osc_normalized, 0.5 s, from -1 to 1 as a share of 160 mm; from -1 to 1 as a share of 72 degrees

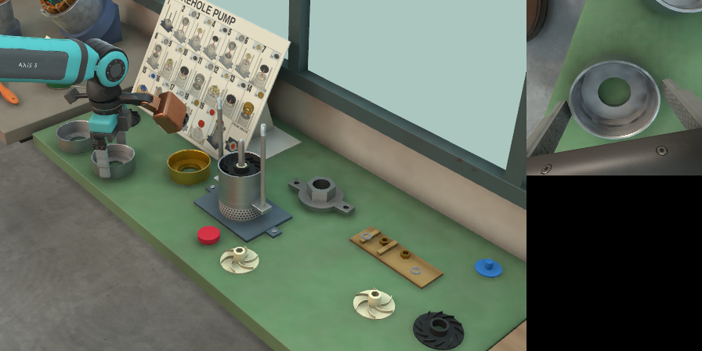R 698 117 829, 0 0 -100, 72 69 0, 106. Camera 85 -1229 1779, 50 66 -57, 80 -60 0

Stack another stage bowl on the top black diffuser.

[0.003, -0.005, 0.072, 0.000, 0.000, 0.000, -0.49]
